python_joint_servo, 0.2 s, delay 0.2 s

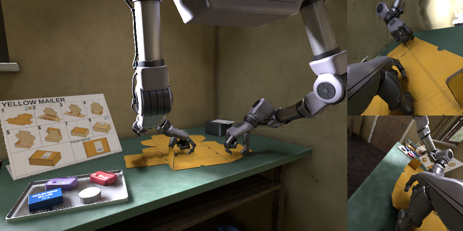R joints -18 17 85 -115 74 73, 248 -167 788, 1 15 -99, 2 99 15, 30, tips 15 14 110, 23 75 109, 5 44 74, -11 40 66, -27 38 59. L joints 1 -3 69 -139 75 76, 352 26 773, -1 -10 -99, 2 99 -10, 26, tips 16 -18 108, 23 -75 109, 5 -44 74, -11 -40 66, -27 -38 59. Torso joints 571. Base. Camera -532 334 1109, 94 -29 -17, -30 -95 -3
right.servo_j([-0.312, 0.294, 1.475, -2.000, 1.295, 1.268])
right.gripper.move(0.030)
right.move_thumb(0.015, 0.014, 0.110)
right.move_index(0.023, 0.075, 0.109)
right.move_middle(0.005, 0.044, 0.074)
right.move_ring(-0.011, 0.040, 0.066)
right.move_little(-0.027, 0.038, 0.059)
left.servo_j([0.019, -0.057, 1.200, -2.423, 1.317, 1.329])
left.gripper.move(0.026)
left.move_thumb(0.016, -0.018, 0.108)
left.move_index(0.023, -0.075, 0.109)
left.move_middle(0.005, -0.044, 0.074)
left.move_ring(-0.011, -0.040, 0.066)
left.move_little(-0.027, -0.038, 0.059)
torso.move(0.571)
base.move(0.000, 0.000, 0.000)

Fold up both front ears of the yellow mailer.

right.servo_j([-0.329, 0.279, 1.580, -2.018, 1.335, 1.351])
right.gripper.move(0.013)
right.move_thumb(0.016, 0.025, 0.107)
right.move_index(0.024, 0.075, 0.109)
right.move_ring(-0.011, 0.040, 0.065)
left.servo_j([0.026, -0.050, 1.162, -2.395, 1.304, 1.296])
left.gripper.move(0.028)
left.move_thumb(0.011, -0.016, 0.112)
left.move_index(0.024, -0.074, 0.109)
left.move_ring(-0.011, -0.040, 0.065)
